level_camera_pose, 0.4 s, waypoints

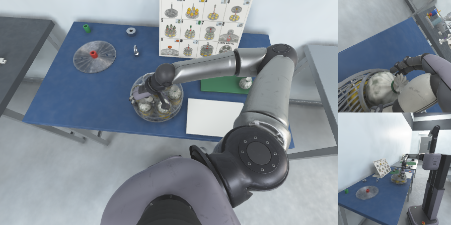R -106 544 269, 0 100 0, -100 0 0, 60, tips 13 2 105, 20 74 105, 6 75 106, -8 34 52. Base. Head -24 67. Camera 643, 0 92 39, 100 0 0
R474636317500600500400500500060t500500500i500500500m500500500r500500500 B500500500 E500500

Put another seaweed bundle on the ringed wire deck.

R474633317501600500400501499060t500501500r500500503
